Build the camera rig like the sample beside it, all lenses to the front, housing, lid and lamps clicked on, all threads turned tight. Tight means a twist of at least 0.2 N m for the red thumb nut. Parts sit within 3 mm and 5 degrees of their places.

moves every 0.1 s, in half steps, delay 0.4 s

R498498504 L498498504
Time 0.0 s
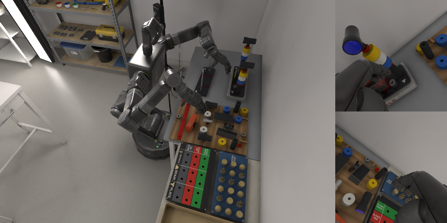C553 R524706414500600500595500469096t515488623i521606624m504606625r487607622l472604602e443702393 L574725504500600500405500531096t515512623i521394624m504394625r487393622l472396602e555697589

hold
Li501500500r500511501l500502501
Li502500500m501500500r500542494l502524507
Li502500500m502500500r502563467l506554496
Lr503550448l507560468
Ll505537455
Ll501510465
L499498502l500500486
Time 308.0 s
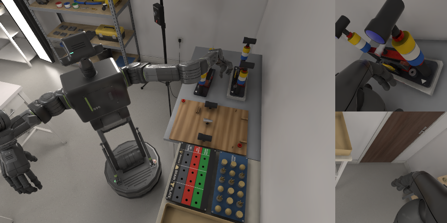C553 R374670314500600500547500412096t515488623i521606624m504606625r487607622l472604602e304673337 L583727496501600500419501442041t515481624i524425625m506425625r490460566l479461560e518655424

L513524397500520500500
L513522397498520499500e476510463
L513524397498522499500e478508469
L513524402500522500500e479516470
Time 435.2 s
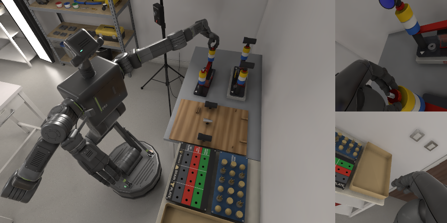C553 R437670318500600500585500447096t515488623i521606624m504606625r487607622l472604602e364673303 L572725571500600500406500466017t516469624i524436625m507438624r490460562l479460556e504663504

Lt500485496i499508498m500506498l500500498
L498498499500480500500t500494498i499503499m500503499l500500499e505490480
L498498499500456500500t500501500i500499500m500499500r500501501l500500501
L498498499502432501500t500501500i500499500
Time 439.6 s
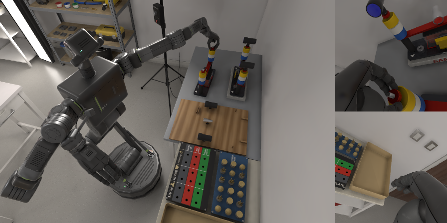C553 R437670318500600500585500447096t515488623i521606624m504606625r487607622l472604602e364673303 L572725571500600500403500477018t517470624i523435625m506438625r491460560l479461554e504664507

L501498498502422501500i500501500
L498500499500438500500t499500500i500502500m500501500r499500505l500500504
L498500499500462500500t499500500i500503500
L497498501500490500500i500503500
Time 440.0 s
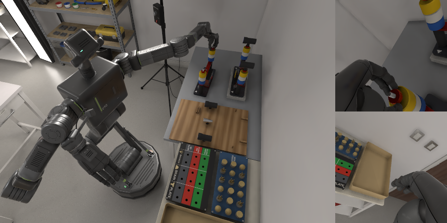C553 R437670318500600500585500447096t515488623i521606624m504606625r487607622l472604602e364673303 L572725571500600499431500428022t516472624i524433625m506436625r491460561l479461555e508670493

L499498502500522500500t501496499i499500500e499482497
L500500500500550500500t501488497i499503499m500504499r500499498l500500499
L498498499500570500500t502481495i499506498m500507497r500500497l501500497
L497498501500580500500t502481494i500507498m500507497e487436531
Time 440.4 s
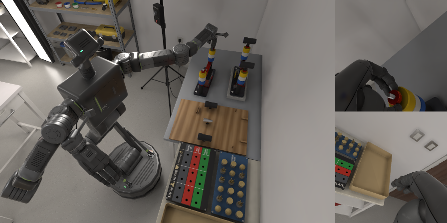C553 R437670318500600500585500447096t515488623i521606624m504606625r487607622l472604602e364673303 L572725571500600500468500405022t515473624i524435625m506437625r490460565l479461558e510679491

L497498501500588500500t501482495i499508498m500508497r500500497l501499497
L497498501501592498500r500500497
L499498502501584498500i499509497l500500498
L497498501500570500500r500499497l500500498
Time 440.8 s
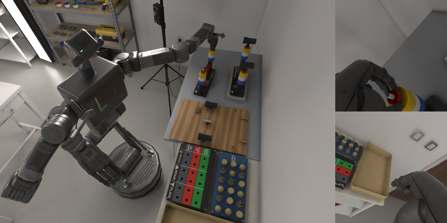C553 R437670318500600500585500447096t515488623i521606624m504606625r487607622l472604602e364673303 L572725571500600500441499419018t516470624i523436625m506438624r490460564l478461558e509673491

L497498501500542500500
Lr500499497l500499498
hold
hold
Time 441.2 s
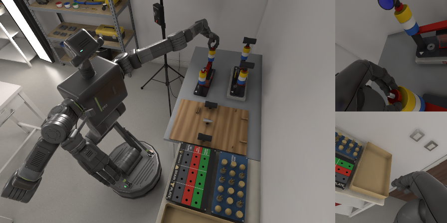C553 R437670318500600500585500447096t515488623i521606624m504606625r487607622l472604602e364673303 L572725571500600500405500468017t516469624i523436625m506439624r490460561l479460555e505664504

L498498499500476500500t499486496i499507498m500506498r500499499l500499499
L498498499500450500500t500495498i500503499m500502499l501500500
L499498497502426501500t501500500i500499500m500499500r500500501l500500501e525504423
L499498497502416501500t501501500i500498500r500501501
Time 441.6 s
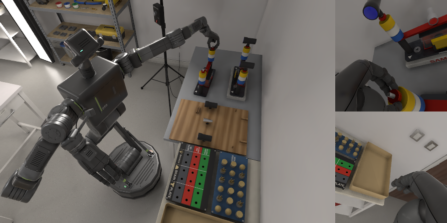C553 R437670318500600500585500447096t515488623i521606624m504606625r487607622l472604602e364673303 L572725571500600499401500486017t517469624i524436625m506439624r490459557l478459552e503665510

L499498497502412501500t501501500i500498500m500499500
L501498498500414500500t501502500i500498500m500498500
L502498496500424500500t502502500i500498500
L501500498500434500500t500500501i500500501m500501501r500501507l501502506
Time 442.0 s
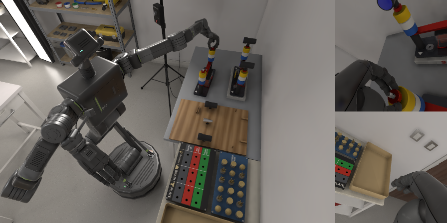C553 R437670318500600500585500447096t515488623i521606624m504606625r487607622l472604602e364673303 L572725571500600499410499456019t515471624i524436625m507438625r490458557l478459552e506665501

L498500499502454501500t499500500i500503500r500500508l501502507
Li500504500
L498500499500514500500t500496499i500501500m500501499e501484498
L498500499498542499500t501488497i499503499m499505498r500500499l500500499
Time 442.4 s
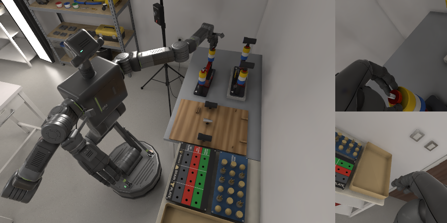C553 R438670318500600500585500447096t515488623i521606624m504606625r487607622l472604602e364673303 L572725571500600499450500413024t516473624i524433625m507436625r490459558l478459553e509675491

L498498499498566499500t501481495i499506498m499508497r500500497l501500497
L498498499500578500500t500485496m500507497
L497498501500588500500t500488497i499505499m500506498r500500497l501499497
L497498501500592500500r500500497e474450570
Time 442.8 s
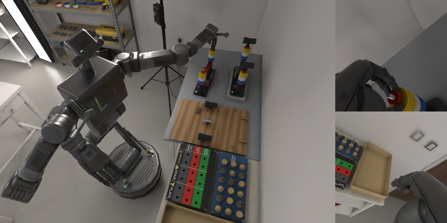C553 R437670318500600500585500447096t515488623i521606624m504606625r487607622l472604602e364673303 L572725571500600500465500406021t515473624i524436625m507438625r490459566l479461560e510678491

L498498499501586498500t499489497l500500498
L496498500501574498500t499487496i499506498m500506497r500500498l500500498
L496498500500536500500t500494499i500503499m500503499r500500499l500500499
L498498499500484500500t500501500i500501500m501500500r500500501l500500501
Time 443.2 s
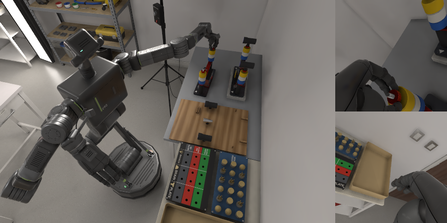C553 R437670318500600500585500447096t515488623i521606624m504606625r487607622l472604602e364673303 L572725571499600500422499437017t516470624i524436625m506439625r490460562l479461556e508667495

L499498497500442500500i500499500m500499500e519502443
L497498496502418501500t500502500i500498500m500498500
L498500499501412503500t501502500i500497500m499498500
L500500500502412501500m500498500
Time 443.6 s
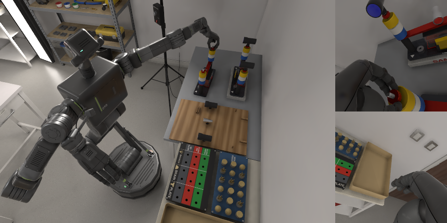C553 R437670318500600500585500447096t515488623i521606624m504606625r487607622l472604602e364673303 L572725571500600500402500480018t517470624i523435625m506438625r490460560l479460554e503664508

L499500502500418500500e513556469
L498498499500428500500m500499500
L497498501502444501500t499496500i500504500r500500505l500501504
L497500501502470501500i500504500
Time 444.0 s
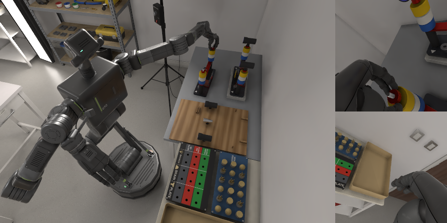C553 R437670318500600500585500447096t515488623i521606624m504606625r487607622l472604602e364673303 L572725571500600499424499436023t516473624i524433625m506435625r490460561l479460555e508668495

L497498501500500500500t499501500i500504500
L497500501498532499500t500497499i500499500m500501500
L497500501498558499500t500489497i499503499m500505498r500500498l500499498e496458498
L498498499500574500500t501481495i499506498m500508497r500500497l501500497
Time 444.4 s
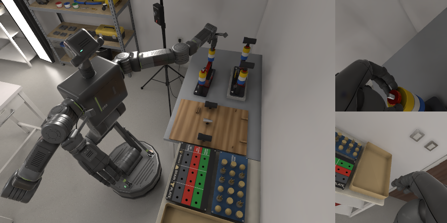C553 R438670318500600500585500447096t515488623i521606624m504606625r487607622l472604602e364673303 L572725571500600500465500406024t516473624i524433625m506435625r490460562l479461556e510678491

L498498499500584500500t501482494i499508497m500508497l501499497e484438537
L497498501500590500500t501483495i499509498r500500497l501499497
L497498501501590498500m500507498r500500497
L497498501501580498500t500483495i499510498r500500497l500500498e473482578
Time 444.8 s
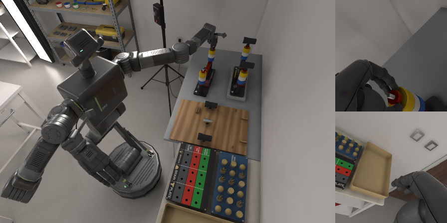C553 R437670318500600500585500447096t515488623i521606624m504606625r487607622l472604602e364673303 L572725571500600499449499414020t516471624i523436625m506436625r490460565l478461559e509674491

L497498501500552500500t500489497i499506498m500504498r500500499l500500499
L498498499500504500500t500497499i500501499m500501499r500500501l500500501
L498498499500458500500t500501500i500499500m500499500
L499498497502428501500t500501500i500499500m500498500
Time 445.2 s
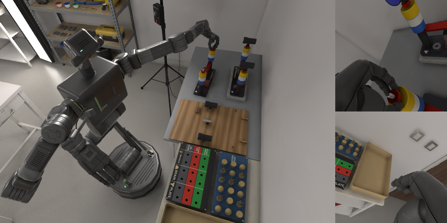C553 R437670318500600500585500447096t515488623i521606624m504606625r487607622l472604602e364673303 L572725571500600500409499459017t517469624i523436625m506438624r490460561l479460555e505664501

L499498497502414501500t500502500i500498500m500498500r500500501e526528424
L499498497502412501500m500498500
L500498500500414500500i500498500
L500500500500424500500i499500500
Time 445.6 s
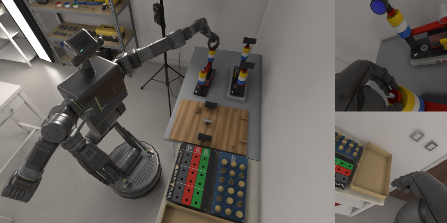C553 R437669318500600500585500447096t515488623i521606624m504606625r487607622l472604602e364673303 L572725571500600499406500467019t516470624i524435625m506437624r491460561l479460555e504663504

L499500502500436500500t499498500i500502500m500501501r499500504l500501504
L498498499500460500500t499501500i500503500m500503501
L498498499500486500500i500503501
L498500499500520500500t501497500i500499500m500501500r500500501
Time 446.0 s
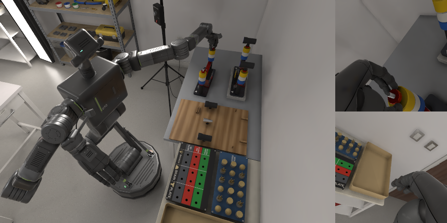C553 R438670318500600500585500447096t515488623i521606624m504606625r487607622l472604602e364673303 L572725571500600499442499419023t516472624i524433625m506435624r491460562l479460555e509672491

L498498499500548500500t501489498i499503499m500503498r500500498l500500499e498462495
L498500499500570500500t502481495i499506498m500507497r500500497l501500497
L498498499500580500500t501481494i499509498m500508497
L497498501498588499500t501484495i499508498m500506497r500500497l501499497
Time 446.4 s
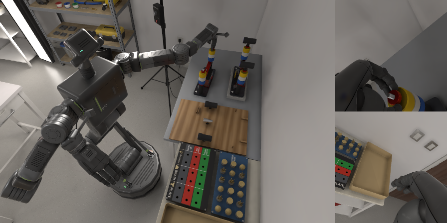C553 R437670318500600500585500447096t515488623i521606624m504606625r487607622l472604602e364673303 L572725571500600500468500405022t515473624i524436625m506437625r490460566l479461559e510678491

L497498501498592499500t500489497i499506498m500505498r500500497e472450575
L497498501501584498500l500499498
L496498498501570498500t499488496i500507498r500499497l500500498
L496498498501544498500l500500498
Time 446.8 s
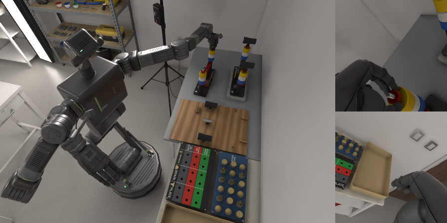C553 R437670318500600500585500447096t515488623i521606624m504606625r487607622l472604602e364673303 L572725571499600500431499427017t516469624i523436625m506438625r490460563l479461557e508669493

Lt500486496i499508498m500506498r500499497l500499498
L496498498500504500500t500484495i498509497m500507497l500499498
Lt500483495m500508497r500499498
L498498499500498500500t500486496i499508498m500507497
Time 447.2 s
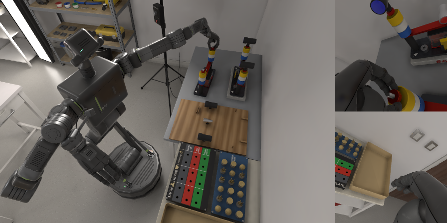C553 R437670318500600500585500447096t515488623i521606624m504606625r487607622l472604602e364673303 L572725571500600500402500478017t516469624i523435625m506438625r490460560l479460554e503663507

L498498499500480500500t500494498i500503499m500503499
L498498499500456500500t500501500i500499500m500499500r500501501l500500501
L499498497502432501500m500499500e523500431
L499498497501418503500t501502500i500498500m500498500
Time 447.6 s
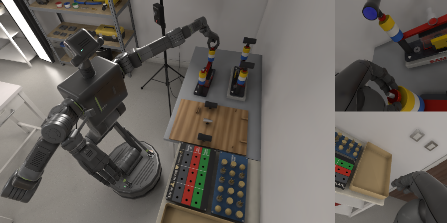C553 R438670318500600500585500447096t515488623i521606624m504606625r487607622l472604602e364673303 L572725571500600500401500486017t516469624i523435625m506438625r490459557l478459552e502663510

L500498496500412500500t501502500i500497500m500498500
L501498498500412500500m500498500
L501498498500422500500
L499498502502432501500t500501500i500499500r500500502l501501502
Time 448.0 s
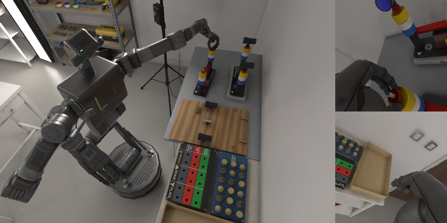C553 R437670318500600500585500447096t515488623i521606624m504606625r487607622l472604602e364673303 L572725571500600500409500459020t515470624i524434625m506437625r490459558l478459552e505663502

L497498501500452500500t500497501i500503501m500504501r500500508l501502507
L497498501500474500500t500501500m500504500
L498498499500506500500t500501500i500504500r500500505e500490500
L498500499500538500500t500495499i500502499
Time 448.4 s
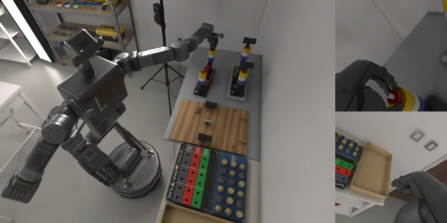C553 R438670318500600500585500447096t515488623i521606624m504606625r487607622l472604602e364673303 L572725571500600499449499414024t515472624i524432625m507434625r490459558l478459552e509674490

L498500499498562499500t501487497i499505498m500505498r500500498l500500499
L498498499498576499500t502480495i499507498m499508497r500500497l501500497
L498498499498584499500t501484495i499507498e481436544
L498498499501590498500t500488497i499506499m500506498r500500497l501499497
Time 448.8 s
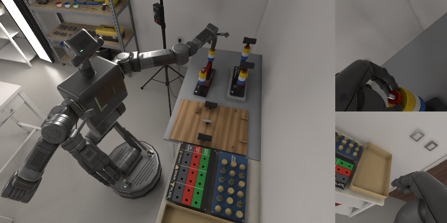C553 R437670318500600500585500447096t515488623i521606624m504606625r487607622l472604602e364673303 L572725571499600500466500406023t515474624i524434626m507437625r490459565l479461559e510677491

L498498499501588498500t500489497r500500497
L498498499501578498500l500500498
L498498499500546500500t500494499i500503499m500503499r500500499
L496498498500494500500t500499500i500500499m499500500r500500501l500500501
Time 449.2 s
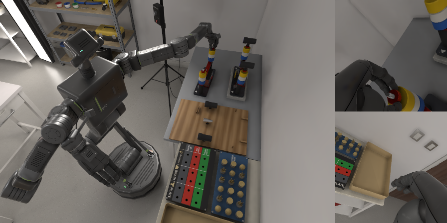C553 R437670318500600500585500447096t515488623i521606624m504606625r487607622l472604602e364673303 L572725571499600499425499434017t516469624i523436625m506438625r490460563l479461557e508667495

L497498496500450500500t500501500i500499500m499499500r500500502e516494450
L497498496502422501500t500501500i500498500m500498500
L499500497502412501500t501502499i500498500
L500500500502412501500t501502500i500497500m500499500
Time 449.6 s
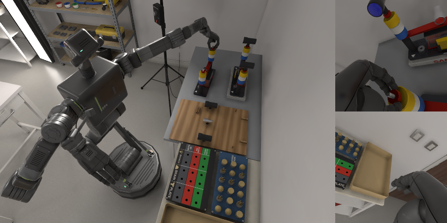C553 R437670318500600500585500447096t515488623i521606624m504606625r487607622l472604602e364673303 L572725571500600500402500480018t516470624i523436625m506438625r490460560l479461554e503663508

L499500502500416500500i500499500
L497500501500424500500t500501500i500501500m500500499
L496498503502440501500t499497500i500503500m501500500r500500504l500501504
L497498501502466501500t499496500i500503500
